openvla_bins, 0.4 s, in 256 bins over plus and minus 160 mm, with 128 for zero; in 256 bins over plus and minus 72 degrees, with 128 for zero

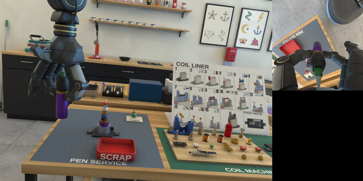R -215 21 628, -12 96 24, -86 -22 45, 26, tips 0 -26 157, 30 94 176, 0 23 159, -30 94 176. Base. Camera 334, 11 -97 -22

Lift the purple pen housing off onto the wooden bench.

122 181 141 127 132 129 19 128 128 128 128 128 128 128 128 128 128 128 128 128 128 128
